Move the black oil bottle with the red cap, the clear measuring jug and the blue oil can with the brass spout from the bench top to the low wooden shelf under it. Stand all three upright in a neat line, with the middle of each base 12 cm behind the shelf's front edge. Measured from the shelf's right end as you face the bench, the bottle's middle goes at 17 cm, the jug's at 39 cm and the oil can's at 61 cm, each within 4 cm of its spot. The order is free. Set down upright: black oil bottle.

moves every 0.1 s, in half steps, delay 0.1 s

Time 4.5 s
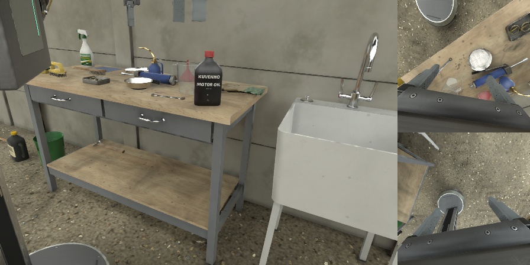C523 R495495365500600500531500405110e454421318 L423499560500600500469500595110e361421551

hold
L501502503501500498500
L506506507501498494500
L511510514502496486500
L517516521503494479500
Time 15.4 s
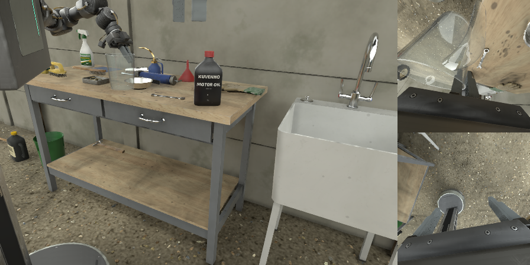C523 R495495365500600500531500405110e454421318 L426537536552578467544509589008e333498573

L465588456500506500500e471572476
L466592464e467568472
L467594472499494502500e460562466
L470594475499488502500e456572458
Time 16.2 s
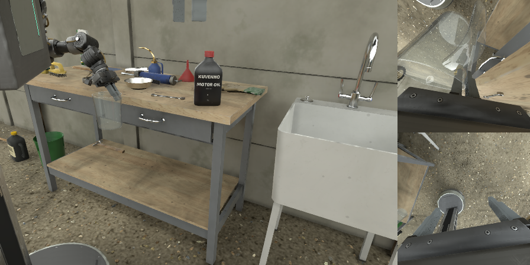C523 R496495365500600500531500405110e454421318 L413577522555578471537509593008e317528557

L485548475500484500500
L485540480500486500500
L488530483499488502500
L491522487497490501500
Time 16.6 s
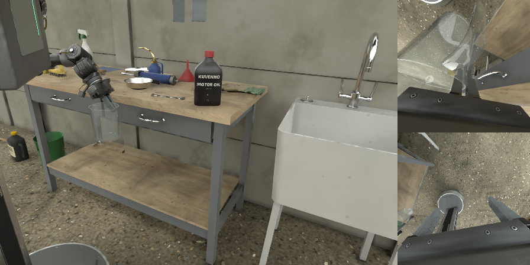C523 R496495365500600500531500405110e454421318 L410587517558578478526508596008e310540545

hold
L498502499
hold
L500500500500500500500
hold
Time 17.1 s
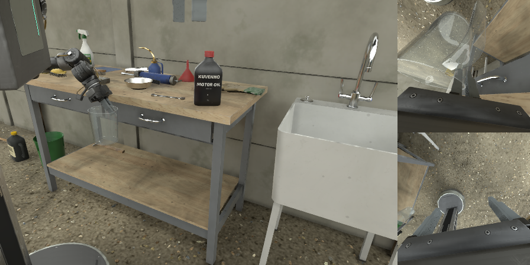C523 R496495365500600500531500405110e454421318 L409589516558578479522509597008e308543541

hold
R498506499e500506500 L500504500e500506500
R500516500e500516500 L500514500e500516500
R500526500e500528500 L500526500e501528503
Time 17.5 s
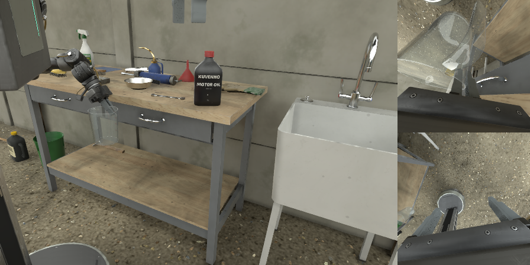C523 R495496365500600500531500405110e454422318 L409590516559578479522509597008e308544540

R500536500e500538500 L500536500e501536503
R500546500e501544498 L500546500e499544497
R500552500e503546497 L498550499e497548492
R501550498e503546497 L498548499e498546495
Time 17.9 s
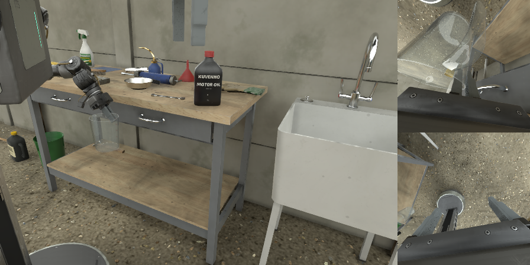C523 R495505365500600500531500405110e454429318 L409599516559578479522509597008e308552540

R501542498e501542498 L500542500e500542500
R500540500e500540500 L500540500e500540500
R499538502e499538502 L500538500e501538503
R500538500e500540500 L498538499e501538503
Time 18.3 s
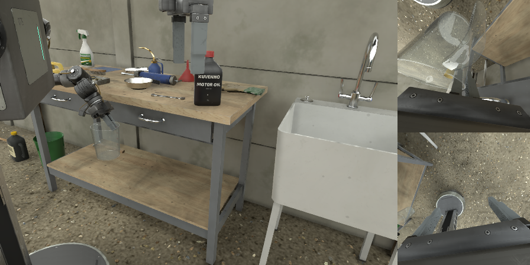C523 R495515365500600500531500405110e455439318 L409609516559578479522509597008e308562539

R500540500e500542500 L500540500e499540502
R501542498e500542500 L500542500e500542500
R500540500e498540499 L500538500e501538503
R500538500e498540499 L500536500e501538503
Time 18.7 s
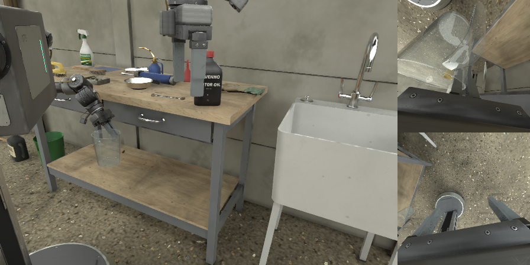C523 R496524365500600500531500405110e455448318 L409618516559578479522509597008e308571538

R498538499e498540499 L498538499e501538503
R498540499e500542500 L498540499e499540502
R500542500e500542500 L500542500e501540503
R500542500e500542500 L500542500e502540501
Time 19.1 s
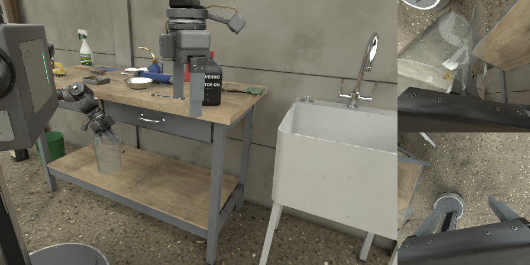C523 R495533365500600500531500405110e454457318 L409626516559578479522509597008e308579539

R500542500e500542500 L500540500e500540500
R500538500e500540500 L500538500e501538503
R500532500e497536503 L500530500e502534510
R500522500e494526504 L500520500e503524512
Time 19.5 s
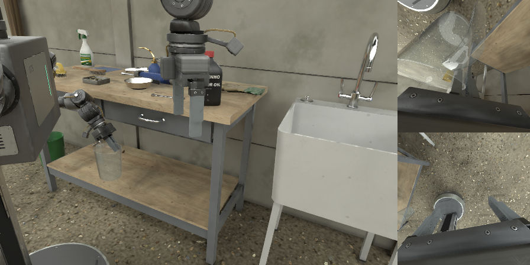C523 R495541365500600500531500405110e455466318 L409635516559578479522509597008e308588539

Re497514503 L498510499e503512508
Le501502503
hold
hold
hold
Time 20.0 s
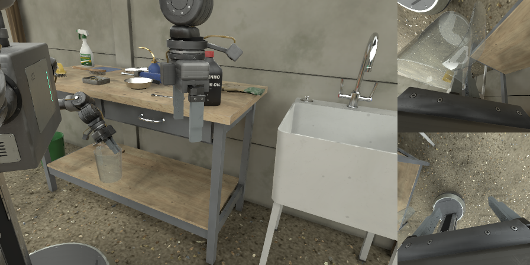C523 R495543365500600500531500405110e454469319 L409637516559578479522509597008e308592540

L505510509500496500500
L509522519500490500500
L514538533500482500500
L517550545500476500500
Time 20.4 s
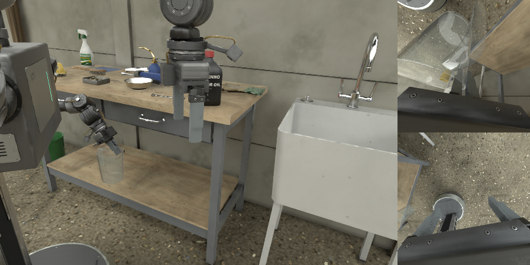C523 R495543365500600500531500405110e454470318 L410640518560578482517509598008e308593538

L522562558500470500500
L526568567500466500500
L526570567500464500500
L526570569500464500500
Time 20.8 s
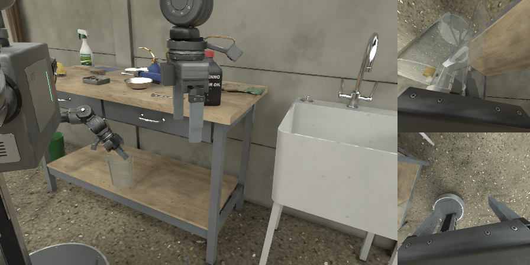C523 R495543365500600500531500405110e454470318 L415654531562578496495509599008e310603527

L527570572500466500500
L528568572500466500500
L528566572500468500500
L528566572500470500500
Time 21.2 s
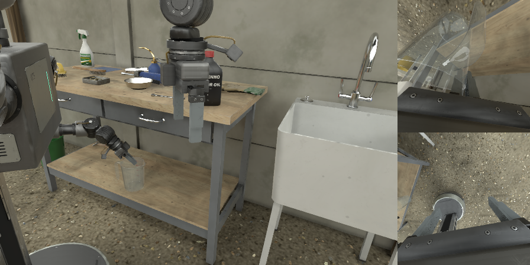C523 R495543365500600500531500405110e454470318 L421670546561578512470509595008e317613517

L528568574500470500500
L528566574500470500500
L529566575500470500500
L528564572500470500500
